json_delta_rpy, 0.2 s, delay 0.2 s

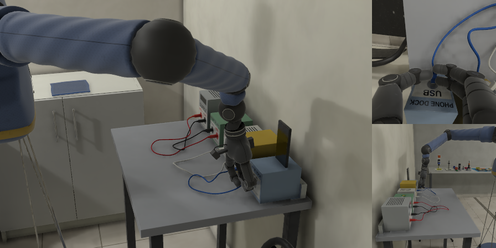R 742 -405 45, 19 -1 -98, 3 100 0, 1, tips 0 -14 159, 15 6 159, -15 14 162. Camera 180 -1455 778, 31 86 -41, 94 -34 0

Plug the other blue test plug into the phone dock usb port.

{"arm": {"position": {"x": 1.7, "y": -1.6, "z": -0.8}, "grip": 0.00}}
